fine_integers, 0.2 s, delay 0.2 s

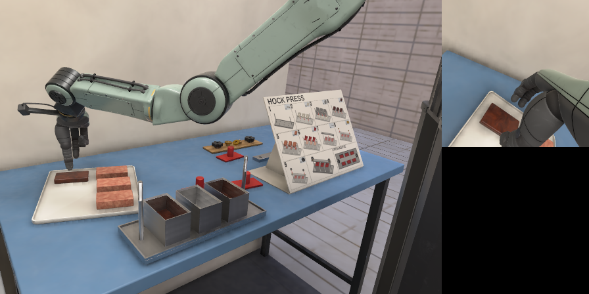R 797 7 74, 1 -1 -100, 64 -77 1, 63, tips 19 15 149, 31 97 150, 8 97 150, -13 48 80. Base. Camera 91 681 448, 33 -88 -33, -93 -37 6
79701,694,7381,29412,10683,103,6349,1944,1476,14855,3061,9731,14996,841,9739,14978,-1345,4829,7975,0,0,0

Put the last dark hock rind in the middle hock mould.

79841,645,3616,29414,10537,205,6420,1942,1379,14876,3068,9753,14997,847,9760,14983,-1346,4835,7963,28,0,-6
